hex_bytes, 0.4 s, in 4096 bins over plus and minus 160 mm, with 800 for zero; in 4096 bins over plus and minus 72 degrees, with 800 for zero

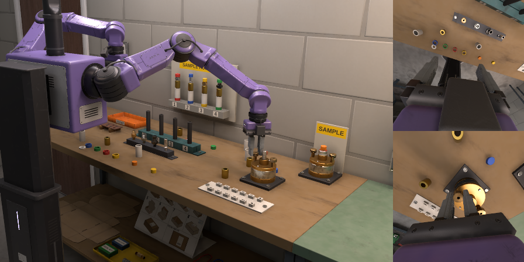R 234 536 1472, 0 100 0, 98 0 18, 25. L -333 338 1757, 0 100 0, 85 0 -53, 94. Base. Camera 646, 1 30 95, 100 -2 0

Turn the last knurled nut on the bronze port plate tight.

8027FD8047FD7FF28893F800800800800800800000800800800
